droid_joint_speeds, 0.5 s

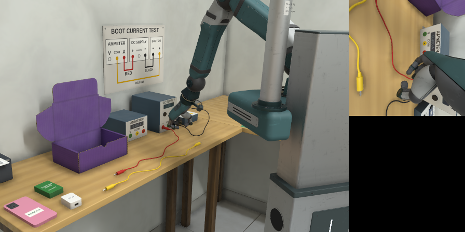R joints -24 51 110 -11 -57, 547 195 61, 31 -42 -86, 34 89 -31, 12, tips 18 28 106, 18 66 108, 6 44 74. Torso joints 739. Base. Camera -822 677 544, 91 -29 -28, -30 -95 3

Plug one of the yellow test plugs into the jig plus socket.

[0.05, -0.06, 0.30, -0.36, 0.63, 0.87, 0.000, 0.000, 0.000, 0.000, 0.000, 0.000, 0.000, 0.000, 0.000, 0.000, 0.000, 0.000, 0.000]
